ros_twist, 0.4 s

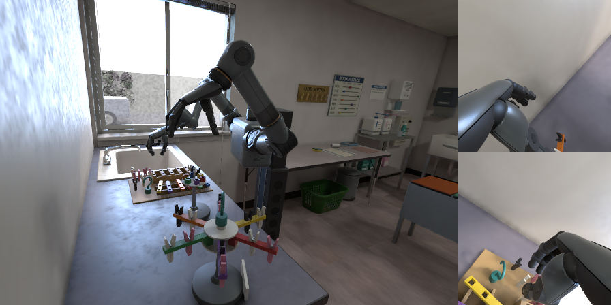R 562 102 204, 8 1 -100, 99 8 8, 26, tips 17 25 124, 25 68 125, 6 68 125, -13 40 67. L 440 606 415, 0 0 -100, -100 0 0, 96, tips 17 13 122, 29 -106 123, 6 -107 125, -18 -107 121. Base. Camera 503 1210 535, -25 -93 -28, -97 25 6

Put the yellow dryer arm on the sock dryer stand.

right_twist: {linear: {x: -0.003, y: -0.001, z: -0.015}, angular: {x: -0.01, y: -0.01, z: -0.04}}
right_gripper: {position: 0.026}
right_thumb: {thumb_x: 0.000, thumb_y: 0.000, thumb_z: 0.000}
right_index: {index_x: 0.000, index_y: 0.000, index_z: 0.000}
right_middle: {middle_x: 0.000, middle_y: 0.000, middle_z: 0.000}
right_ring: {ring_x: 0.000, ring_y: 0.000, ring_z: 0.000}
left_twist: {linear: {x: 0.000, y: 0.000, z: 0.000}, angular: {x: 0.00, y: 0.00, z: 0.00}}
left_gripper: {position: 0.096}
left_thumb: {thumb_x: 0.000, thumb_y: 0.000, thumb_z: 0.000}
left_index: {index_x: 0.000, index_y: 0.000, index_z: 0.000}
left_middle: {middle_x: 0.000, middle_y: 0.000, middle_z: 0.000}
left_ring: {ring_x: 0.000, ring_y: 0.000, ring_z: 0.000}
cmd_vel: {linear: {x: 0.000, y: 0.000}, angular: {z: 0.000}}
